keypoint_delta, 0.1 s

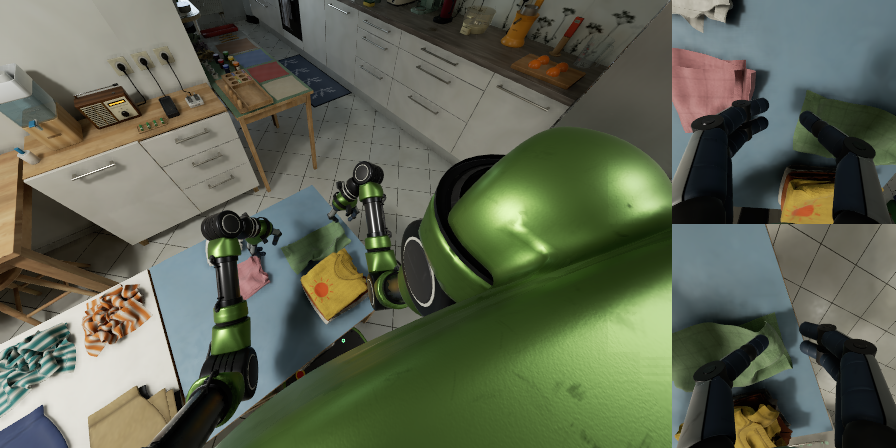R 27 732 483, -3 100 5, 94 1 35, 34, tips 0 -26 146, 12 25 147, -12 25 147. L -240 714 350, -2 100 4, 79 -1 62, 34, tips 0 26 145, 12 -25 146, -12 -25 146. Base. Camera 1619, 0 85 53, 100 0 0

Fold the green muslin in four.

R500492480494499504503500506t500500500i500501500m500501500 L487480491494499517489500510t500500500i500499500m500500500 B500500500
